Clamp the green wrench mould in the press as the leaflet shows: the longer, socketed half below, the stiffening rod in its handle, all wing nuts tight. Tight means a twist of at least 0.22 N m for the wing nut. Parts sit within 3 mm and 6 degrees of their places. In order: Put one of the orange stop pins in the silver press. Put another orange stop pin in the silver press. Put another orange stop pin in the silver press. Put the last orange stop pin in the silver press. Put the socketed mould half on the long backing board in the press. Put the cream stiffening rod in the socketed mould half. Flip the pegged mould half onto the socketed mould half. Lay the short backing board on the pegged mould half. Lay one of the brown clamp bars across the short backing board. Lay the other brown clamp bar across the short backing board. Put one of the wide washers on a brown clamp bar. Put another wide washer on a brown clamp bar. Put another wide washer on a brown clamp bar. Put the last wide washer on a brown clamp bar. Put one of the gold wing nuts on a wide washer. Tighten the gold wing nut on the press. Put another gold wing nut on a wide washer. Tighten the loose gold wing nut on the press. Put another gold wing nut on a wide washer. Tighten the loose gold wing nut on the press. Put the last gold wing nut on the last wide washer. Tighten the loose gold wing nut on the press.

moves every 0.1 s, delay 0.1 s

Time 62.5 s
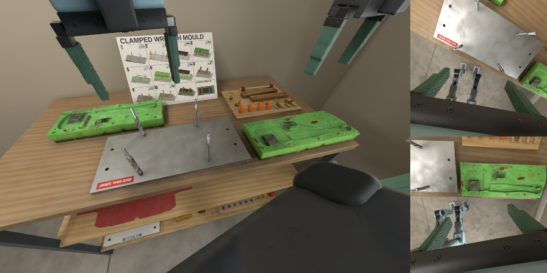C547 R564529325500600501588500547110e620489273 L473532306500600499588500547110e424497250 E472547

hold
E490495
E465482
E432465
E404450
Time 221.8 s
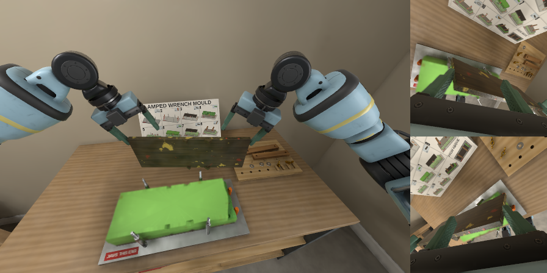C540 R526572335465593514587538468092e603560293 L451573335533594512589465530092e379551282 E500540

hold
B500500502
B499500503
B498500506
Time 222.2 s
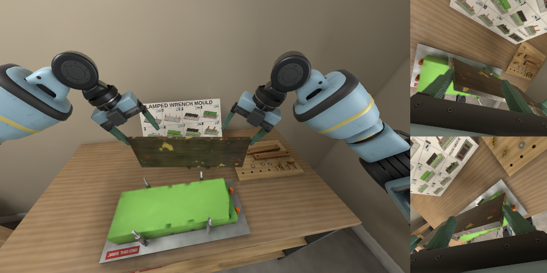C540 R526572335465593514587538468092e602560292 L451573335533594512589465530092e379551281 E500540

B497500509
B496500511
B495500513
B495500514
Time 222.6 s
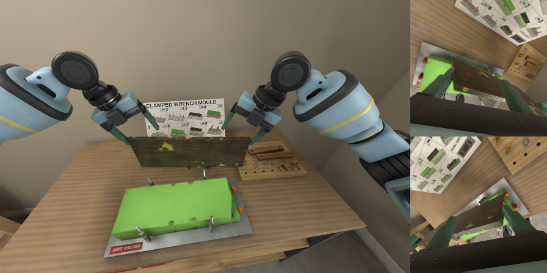C540 R526572335465593514587538468092e603560292 L451573335533594512589465530092e379551282 E500540

B495500515
B494500516
B494500517
B494500517
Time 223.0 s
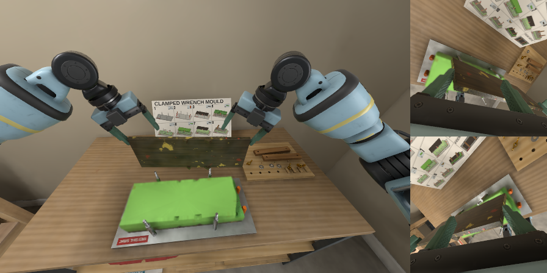C540 R526572335465593514587538468092e603560292 L451573335533594512589465530092e379551282 E500540

B495500516
B495500515
B495500514
B496500513
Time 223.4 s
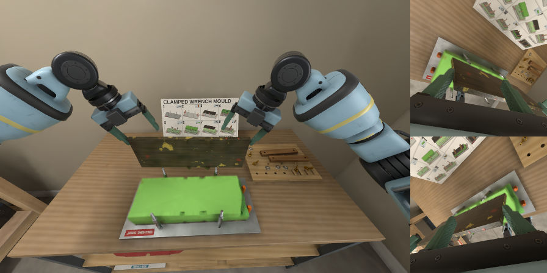C540 R526572335465593514587538468092e602560292 L451573335533594512589465530092e379551281 E500540

B496500511
B497500509
B498500506
B499500504
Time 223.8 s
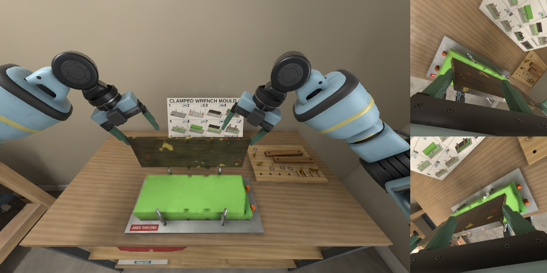C540 R526572335465593514587538468092e603560293 L451573335533594512589465530092e379551282 E500540

hold
B499500501
B499500502
hold
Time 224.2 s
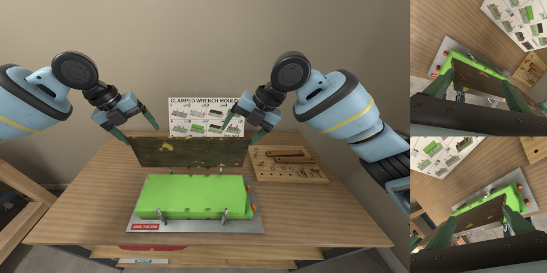C540 R526572335465593514587538468092e602560292 L451573335533594512589465530092e379551281 E500540

hold
hold
R493505501 L508505500
R493513501501501504500 L508512501
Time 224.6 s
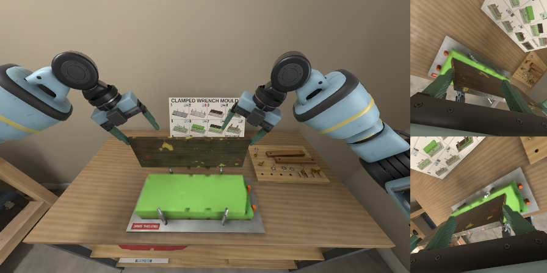C540 R526572335465593514587538468092e602560293 L451573335533594512589465530092e379551281 E500540

R494522501500501505500 L508520502500500498500
R494527502500501505500 L508525503
R494528501 L508526501
R493523499 L508522498
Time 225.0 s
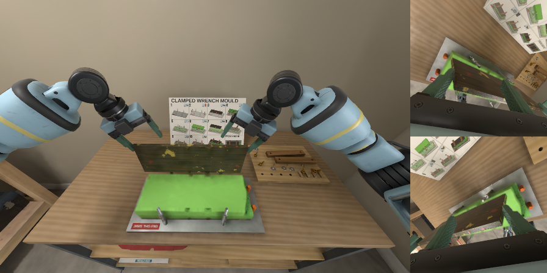C540 R527583336464592514586539467092e604565290 L451583336532594512589466529092e379555281 E500540

R493516492 L507515492
R493511485 L507510485
R492508476 L507507475
R492509469 L507508468
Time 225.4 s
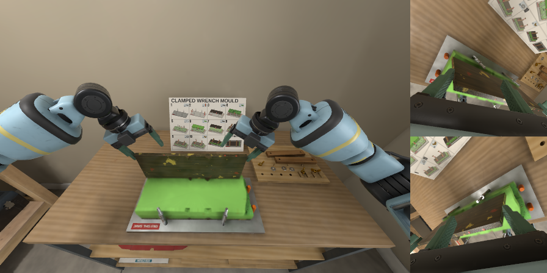C540 R527590332464592515586539467092e607570288 L451590332532594512589466530092e377558278 E500540

R493513467500500504500 L508510467500500497500
R493517469 L508513469
R493522472 L508518472e488504484
R493525476 L508522474
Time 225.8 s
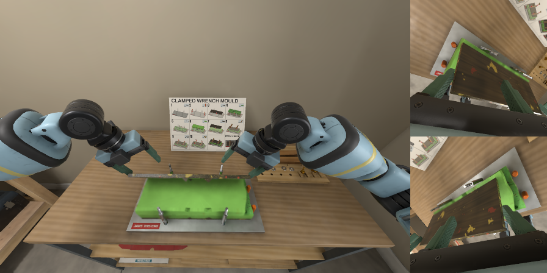C540 R526595318464592514586539467092e611574284 L451596318531594512590467529092e371560272 E500540

R493524481 L508523479
R493524485 L507523484
R493524491e505511489 L507523489
R493523496 L508522494
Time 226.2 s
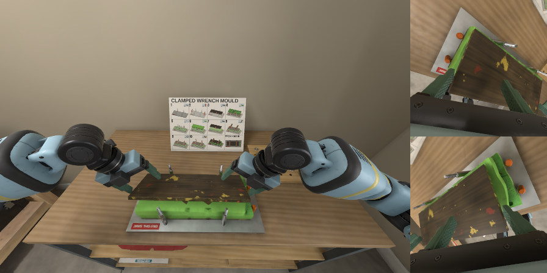C540 R526606310464592514586539468092e615580278 L451607310531594512590467529092e367563266 E500540

R493519499 L507519498
R493515500 L507515499
R493508500 L507507499
hold
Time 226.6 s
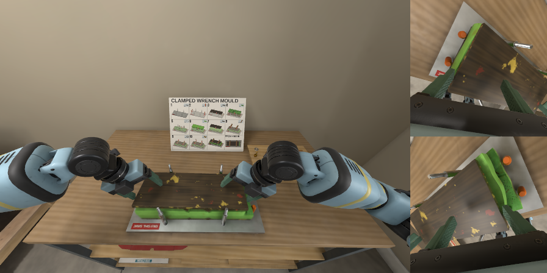C540 R526614310464592514586539468092e616583275 L451615310531594512590467529092e367566264 E500540

hold
hold
R493501501 L507502499
R492504502 L507505500500499496500
R492506502 L507506500
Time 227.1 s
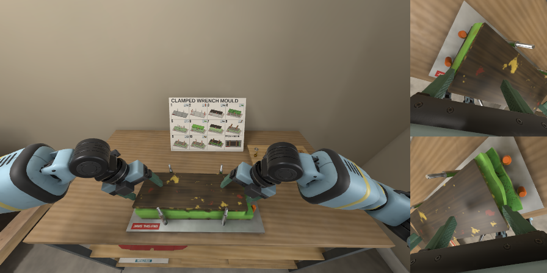C540 R526615310464592514586539468092e616583275 L451615310531594512590467529092e367567264 E500540

R493506501500500503500 L507506499
R493506501 L507506498
R493506500 L507506499
hold
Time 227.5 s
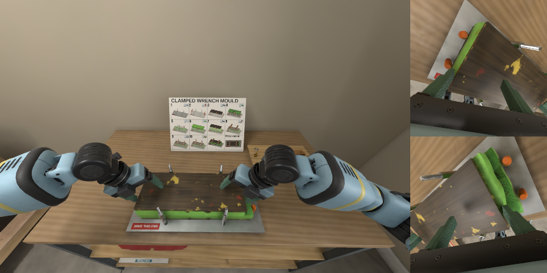C540 R526618310464592514587538468092e615584274 L451619310532594512589466530092e367568263 E500540

hold
hold
hold
R496502501 L503501499
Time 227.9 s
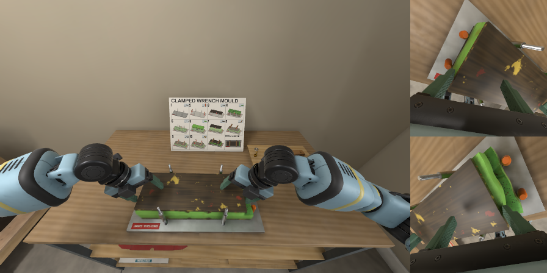C540 R526618310465593514587538468092e615585275 L451619310532594512589466530092e367568263 E500540

R500501501 L500499499
R503497501 L497494500
R505492501 L494487500
R506480501 L494474500
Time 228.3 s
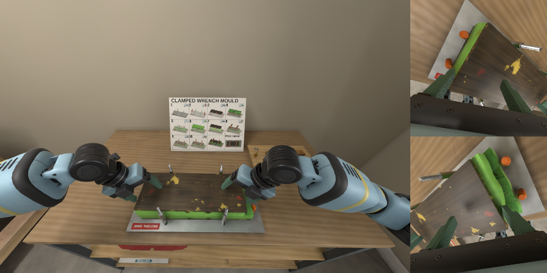C540 R527616310462592514586540468090e617584273 L449616309534593512588464530090e365567261 E500540

R505469501 L494464500
R504465500 L489460501500501502500
R504467500 L482461503501503504500
R504476501 L469467506503507509500e495480495
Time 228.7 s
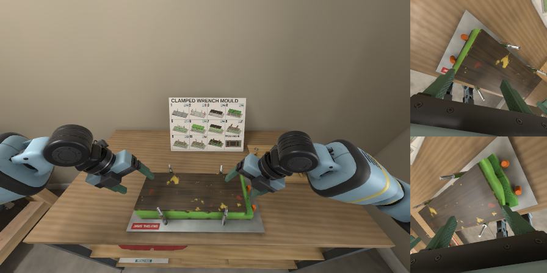C540 R529604310461591514585541468090e618579274 L446602310533594512589465529090e364562260 E500540

R502485501 L457473509504510514500
L450476511505511517500
R500498500 L448477512505512517500
L454480511505511515500
